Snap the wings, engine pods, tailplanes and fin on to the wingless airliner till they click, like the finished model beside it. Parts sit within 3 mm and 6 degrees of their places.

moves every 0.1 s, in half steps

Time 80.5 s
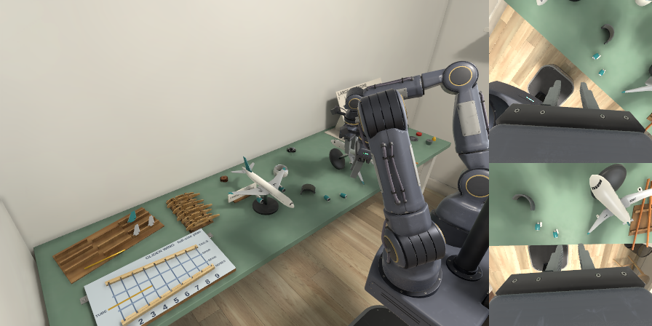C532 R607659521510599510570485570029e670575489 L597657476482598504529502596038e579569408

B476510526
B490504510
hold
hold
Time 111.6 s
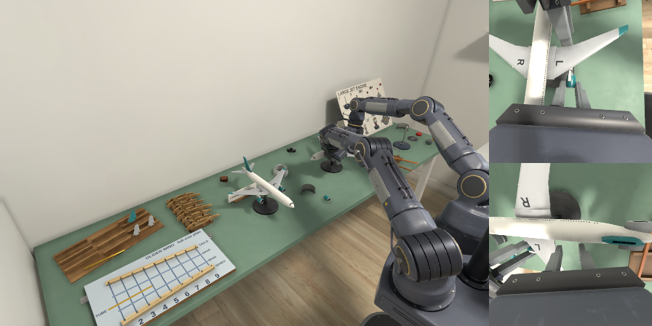C532 R625690570486597479574524562031e671613516 L608691554534584542558517420018e600620455

L504498500
L506498501
L506498501
hold
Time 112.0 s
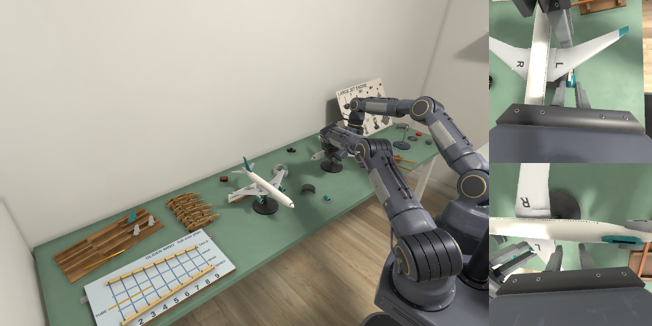C532 R625690570486597479574524562031e671613516 L608691555534584542558517420018e601622455

hold
L502496498
hold
L500498496
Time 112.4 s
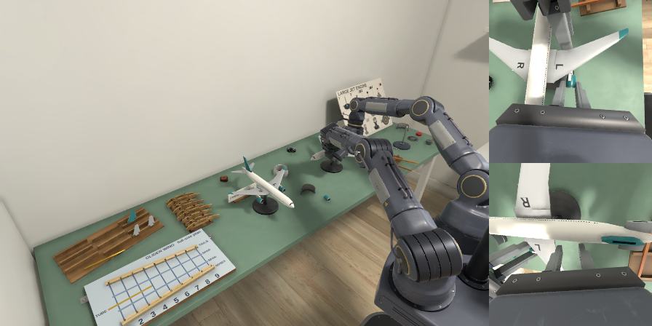C532 R625690570486597479574524562031e671613516 L609691555534584542558517420018e601622455

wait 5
L498498496500500500511
hold
hold
hold
hold
